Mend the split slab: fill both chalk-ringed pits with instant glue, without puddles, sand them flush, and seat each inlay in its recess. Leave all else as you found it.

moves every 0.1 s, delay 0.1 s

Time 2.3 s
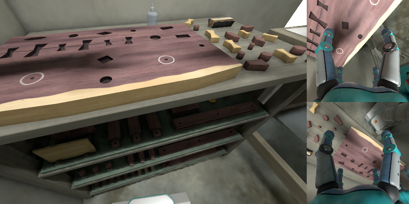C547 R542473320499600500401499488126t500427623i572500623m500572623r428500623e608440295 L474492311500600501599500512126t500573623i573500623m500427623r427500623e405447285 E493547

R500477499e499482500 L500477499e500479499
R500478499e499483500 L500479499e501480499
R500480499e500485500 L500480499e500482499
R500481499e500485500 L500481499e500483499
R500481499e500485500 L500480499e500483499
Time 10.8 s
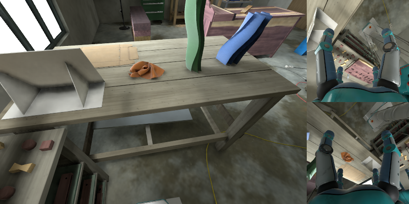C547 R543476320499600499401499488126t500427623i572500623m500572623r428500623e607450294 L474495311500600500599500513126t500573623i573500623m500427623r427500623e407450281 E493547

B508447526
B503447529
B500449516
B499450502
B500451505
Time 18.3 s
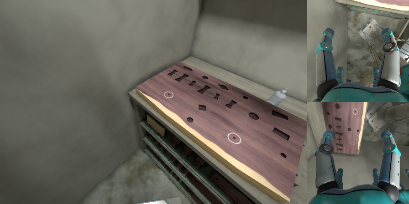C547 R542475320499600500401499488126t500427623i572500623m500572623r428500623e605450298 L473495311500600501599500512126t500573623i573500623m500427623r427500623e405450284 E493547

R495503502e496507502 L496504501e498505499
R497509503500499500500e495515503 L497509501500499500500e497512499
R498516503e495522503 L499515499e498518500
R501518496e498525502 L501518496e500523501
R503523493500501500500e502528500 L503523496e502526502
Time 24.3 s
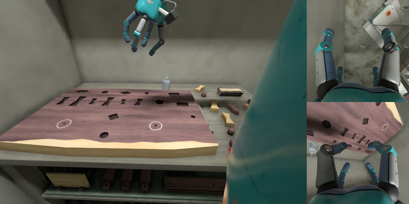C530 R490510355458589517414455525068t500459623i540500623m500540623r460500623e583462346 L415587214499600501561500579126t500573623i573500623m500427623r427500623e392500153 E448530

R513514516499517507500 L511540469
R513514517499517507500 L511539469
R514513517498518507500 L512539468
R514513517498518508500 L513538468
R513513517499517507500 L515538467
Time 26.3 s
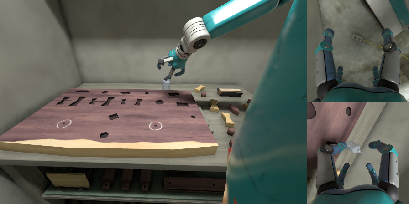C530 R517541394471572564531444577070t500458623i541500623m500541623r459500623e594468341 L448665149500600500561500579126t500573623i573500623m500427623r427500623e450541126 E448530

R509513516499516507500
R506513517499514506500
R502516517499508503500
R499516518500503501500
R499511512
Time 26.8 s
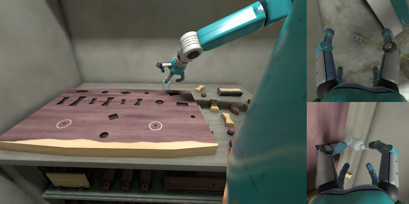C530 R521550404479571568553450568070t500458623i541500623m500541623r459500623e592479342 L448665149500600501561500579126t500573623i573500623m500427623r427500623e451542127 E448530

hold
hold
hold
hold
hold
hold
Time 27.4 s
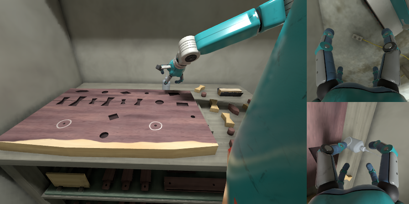C530 R520552406479570568554450568070t500458623i541500623m500541623r459500623e591483342 L448665149500600501561500579126t500573623i573500623m500427623r427500623e451542127 E448530

R501498500
L500498500
R501498500
hold
hold
R498506505
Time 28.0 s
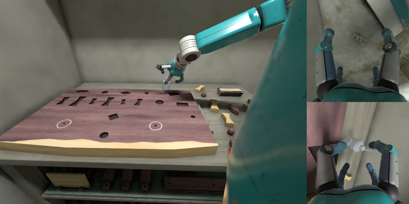C530 R521552406479570568554450568070t500458623i541500623m500541623r459500623e591482342 L448665149500600501561500579126t500573623i573500623m500427623r427500623e451541127 E448530

R497514512500499500500
R497516514
R497514514
R497513513
R496512512
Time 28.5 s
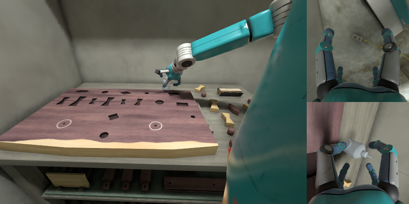C530 R519559412479571568553450569070t500458623i541500623m500541623r459500623e588489343 L448665149500600501561500579126t500573623i573500623m500427623r427500623e451541127 E448530

R496511511
R497510509
R499505505
hold
hold
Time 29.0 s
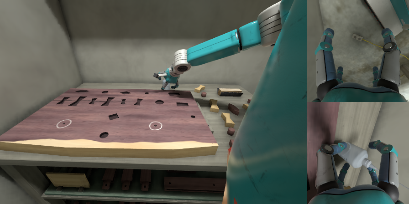C530 R518564417479571568553450569070t500458623i541500623m500541623r459500623e583495344 L448665149500600501561500579126t500573623i573500623m500427623r427500623e451541127 E448530

Rt500504500i496500500m500496500r504500500
Rt500505500i495500500m500495500r505500500
Rt500505500
R500499500t500505500i495500500m500495500r505500500
Rt500505500i495500500m500495500r505500500
Rt500505500i495500500m500495500r505500500
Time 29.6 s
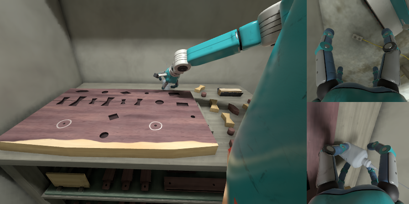C530 R518564417479570568553450568060t500464623i537500623m500537623r463500623e583495344 L448665149500600501561500579126t500573623i573500623m500427623r427500623e451541127 E448530

Rt500505500i495500500m500495500r505500500
Rt500505500i495500500m500495500r505500500
Rt500505500i495500500m500495500r505500500
Rt500505500i495500500m500495500r505500500
Rt500499500i501500500m500495500r500500499
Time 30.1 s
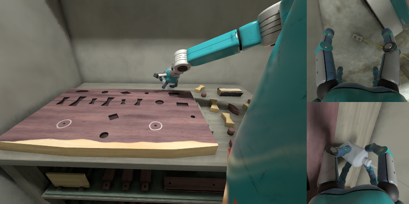C530 R518564417479570568553450568045t500471623i531500623m500530623r469500623e583495344 L448665149500600501561500579126t500573623i573500623m500427623r427500623e451541127 E448530

Rt500499500i501500500m500495500
Rm500495500
Rm500495500
Rt500502499i497500499m500498499r501500500
Rt500506498i491500497m500494497r507500498
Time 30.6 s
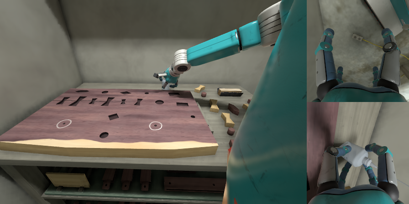C530 R518564417479570568553450568040t500471623i532500624m500524623r469500623e583495344 L448665149500600501561500579126t500573623i573500623m500427623r427500623e451541127 E448530

Rt500507498i490500497m500492496r508500498
Rm500492497
hold
hold
R500484499
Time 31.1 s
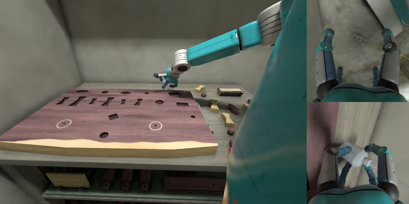C530 R518564417479570568553450569038t500472623i529500623m500523622r470500622e583495344 L448665149500600501561500579126t500573623i573500623m500427623r427500623e451541127 E448530

R499469498500499499500e507476503
R498469495502495496500e507473503
R496478491504490494500
R495487489506487492500
R495493488507485491500
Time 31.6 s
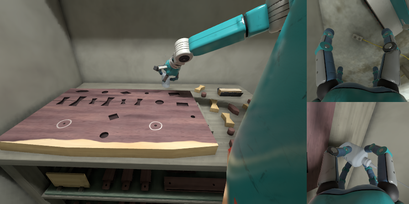C530 R516553415477569568545445571037t500472623i529500623m500523622r470500622e586486345 L448665149500600501561500579126t500573623i573500623m500427623r427500623e451541127 E448530

R495496487507485491500
R495496487507485491500
R494497487507485491500
R494498487507485492500
R494498487508486492500
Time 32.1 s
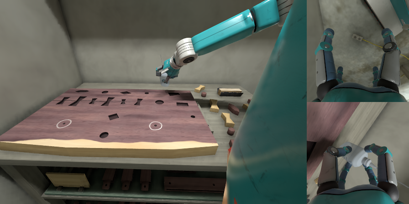C530 R513551408469565570514430570037t500472623i529500623m500523622r470500622e588482344 L448665149500600501561500579126t500573623i573500623m500427623r427500623e451541127 E448530

R494498487508486491500
R494498486508486491500
R494498486508486491500
R494498486509486491500
R494497487509486492500
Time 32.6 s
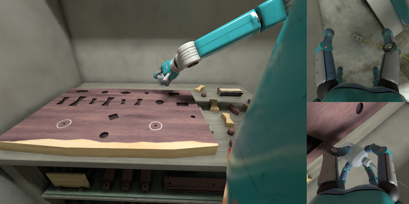C530 R510550401461560570483421558037t500472623i529500623m500523622r470500622e590481343 L448665149500600501561500579126t500573623i573500623m500427623r427500623e451541127 E448530

R495497487509486492500
R494498487510486492500
R494498487510486492500
R494498486509487491500
R494497486510487491500
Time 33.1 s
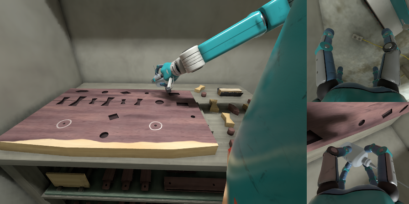C530 R506550393451554568457417535037t500472623i529500623m500523622r470500622e591480343 L448665149500600501561500579126t500573623i573500623m500427623r427500623e451541127 E448530

R494497486511487492500
R495498486511487493500
R494498486511487493500e498499501
R493498487511487492500i493500498m499494498r507500498
R493497487511488492500
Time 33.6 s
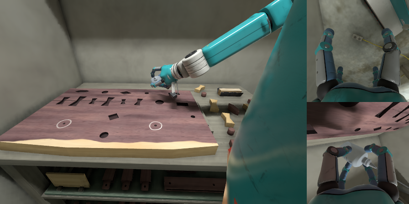C530 R502549386442548566439421505037t500472623i529500623m500523622r470500622e591480342 L448665149500600501561500579126t500573623i573500623m500427623r427500623e450541126 E448530

R494497487512488493500
R495498486512488493500
R494498486512488493500
R493498486513488493500
R494498486513488493500
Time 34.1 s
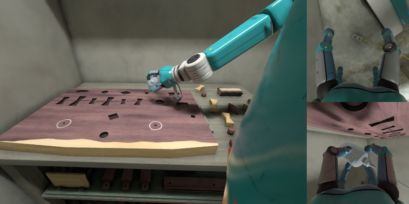C530 R499548378434543562431433473038t500472623i529500623m500523622r470500622e591480342 L448664149500600501561500579126t500573623i573500623m500427623r427500623e451541126 E448530

R494498486513488494500
R494497486513488494500
R494497486513489494500
R493497486514489494500
R493498486514489494500
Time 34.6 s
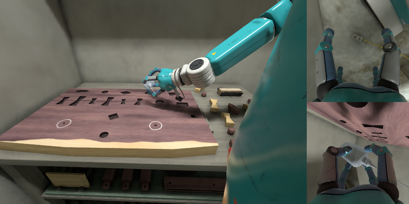C530 R495547371426536556433453443038t500472623i529500623m500523622r470500622e591482342 L448664149500600501561500579126t500573623i573500623m500427623r427500623e451541126 E448530

R494498486514489495500
R494498486514489495500
R494498486515490495500
R493497486515490496500
R493497486515490496500
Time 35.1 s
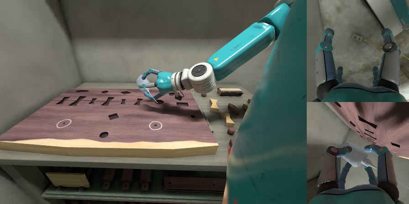C530 R491546363418530550444479420038t500472623i529500623m500523622r470500622e591484342 L448664149500600501561500579126t500573623i573500623m500427623r427500623e451541126 E448530

R494498486515490496500e495502502
R494498486515490496500e495502502
R493498486516490496500
R493498485516491497500m499494498
R494497486516491497500m499494498
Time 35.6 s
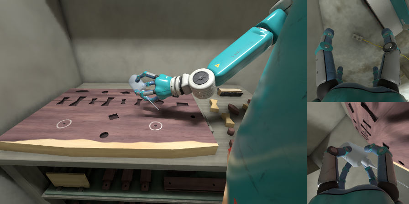C530 R487546355412523541460508409038t500472623i529500623m500523622r470500622e589486343 L448665149500600501561500579126t500573623i573500623m500427623r427500623e451542127 E448530

R494497486516491497500m499494498
R493498485516491498500m499494498
R494499486516491498500m499494498
R495501489516492498500m499494498
R496506491512494499500m499494498
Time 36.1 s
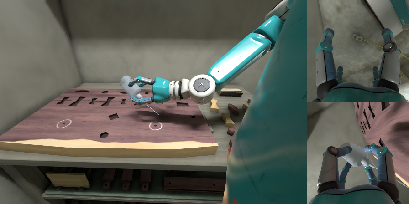C530 R484545347407516532476538411038t500472623i529500623m500523622r470500622e588490343 L448665149500600501561500579126t500573623i573500623m500427623r427500623e451541127 E448530

R496509492506496500500t500506498m499494498r508500498
R498506495503499500500m499494498
Rm499494498
Rm499494498
Rm499494498
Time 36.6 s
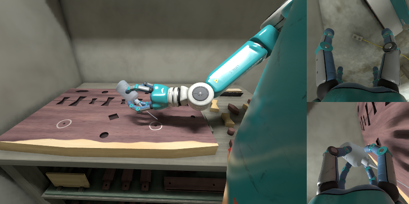C530 R482548343405513528482550415037t500472623i529500623m500523622r470500622e587494342 L448665149500600501561500579126t500573623i573500623m500427623r427500623e451541127 E448530

Rm499494498
Rm499494498
Rm499494498
Rm499494498
R500500500m499494498
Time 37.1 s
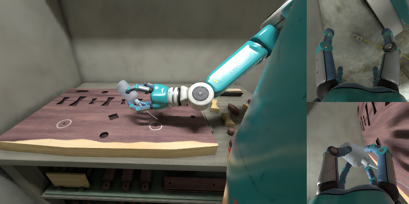C530 R482548344405514528482550415037t500472623i529500623m500523622r470500622e587494342 L448665149500600501561500579126t500573623i573500623m500427623r427500623e451541127 E448530

R499503499m499494498
R497507497m499494498
R496508496m499494498
R496508496m499494498
Rm499494498
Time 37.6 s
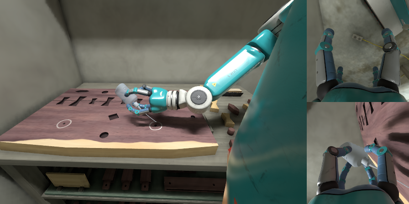C530 R481551343405514528482550415037t500472623i529500623m500523622r470500622e586497342 L448665149500600501561500579126t500573623i573500623m500427623r427500623e451541127 E448530

Rm499494498
Ri493500499m499494499
R500499500m499494499
Rm499494498
Rm499494498
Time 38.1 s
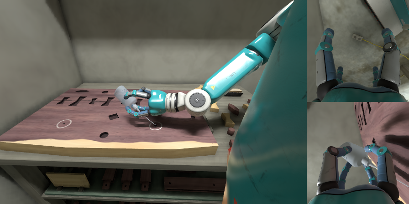C530 R480552342405514529482550415038t500472623i530500623m500523623r470500622e585499341 L448665149500600501561500579126t500573623i573500623m500427623r427500623e451541127 E448530

Rm499494498
Rm499494498
Rm499494498
R501497499m499494498
R502497499m499494498
Rm499494498
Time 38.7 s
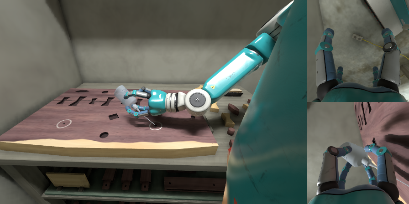C530 R480552342405514528482550415038t500472623i530500623m500523623r470500622e585499341 L448665149500600501561500579126t500573623i573500623m500427623r427500623e451541127 E448530

R501498500i492500498m499494498
Rm499494498
Rm499494498
Rm499494498
Rm499494498
Rm499494498
Rm499494498
Rt500507498i490500497m499492497r509500498
Rt500509497i488501496m499489496r512501497
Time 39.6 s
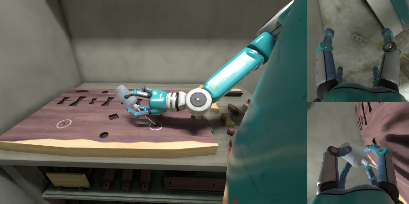C530 R481552342405514529482550415038t500472623i530500623m500523623r470500622e585498341 L448665149500600501561500579126t500573623i573500623m500427623r427500623e451541127 E448530

Ri487501496m499489496
Rm499489496r512501496
Rm499489496
Rm499489496
Rm499489496
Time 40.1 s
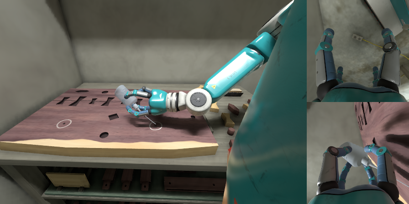C530 R481552342405514529482550415037t500472623i529500623m500523623r471500622e585498341 L448665149500600501561500579126t500573623i573500623m500427623r427500623e451541127 E448530

Rm499489496
Rt500509497m499489496
Rm499489496r512501496
Rm499489496
Rm499489496
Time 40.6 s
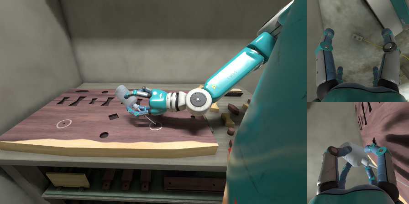C530 R481552342405514529482550415037t500472623i529500623m500523623r471500622e585498341 L448665149500600501561500579126t500573623i573500623m500427623r427500623e451541127 E448530

Rm499489496
Rm499489496
R499497500m499490496
R491489500t500508498i489501497m499491497r510501497
R481482501t500507498i490501497m499492497r509501497
R467487501i491501497m499493497e478504508
R454495501m499493497r508501497
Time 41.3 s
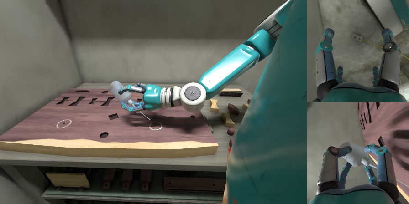C530 R475547342405514529482550415037t500472623i529500623m500523623r471500622e584498343 L448665149500600501561500579126t500573623i573500623m500427623r427500623e451542127 E448530

R448500502t500506498i492501498m499493498
R448500502m499493498
R449499502i492501498m499494498r508501498
R449499502m499494498e455512501
R449500502m499494498r507501498e454508500
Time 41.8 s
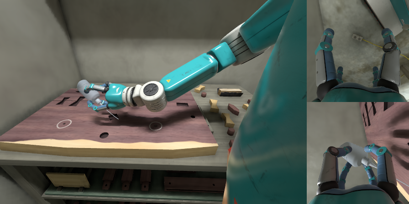C530 R446548343405513528482549415037t500472623i529500623m500523623r471500622e563508345 L448665149500600501561500579126t500573623i573500623m500427623r427500623e451542127 E448530

R449500501i492501498m499494498
R450499501500500499500i492501498m499494498
R449499502
R449499502
R451500502
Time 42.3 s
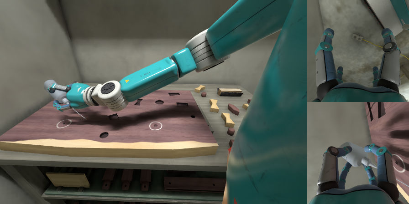C530 R417548344405514528482549415037t500472623i529500623m500523623r470500622e537512342 L448665149500600501561500579126t500573623i573500623m500427623r427500623e451541127 E448530

R460503501
R472506501
R486504501
hold
hold
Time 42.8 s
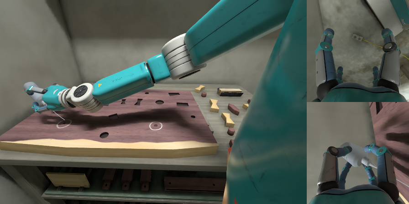C530 R401550345405514528482549415037t500472623i529500623m500523623r470500622e520515333 L448665149500600501561500579126t500573623i573500623m500427623r427500623e451541127 E448530

hold
hold
R499502497
R498505495
R499504496
hold
